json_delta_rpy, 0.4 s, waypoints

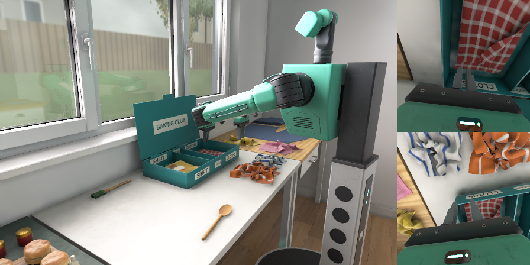R 485 -21 145, 0 -1 -100, -20 98 -1, 31. L 713 41 90, 14 3 -99, -20 98 0, 8. Base. Camera -438 1191 543, 70 -67 -24, -69 -73 0

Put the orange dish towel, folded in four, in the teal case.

{"right": {"position": {"x": -19.4, "y": 12.5, "z": -11.7}, "rotation": {"roll": 0.0, "pitch": 0.1, "yaw": -3.1}, "grip": 0.30}, "left": {"position": {"x": -25.2, "y": 12.4, "z": -45.5}, "rotation": {"roll": -0.5, "pitch": 0.1, "yaw": 0.0}, "grip": 0.00}, "base": {"forward": 0.0, "left": -0.1, "turn_left": 0.0}}
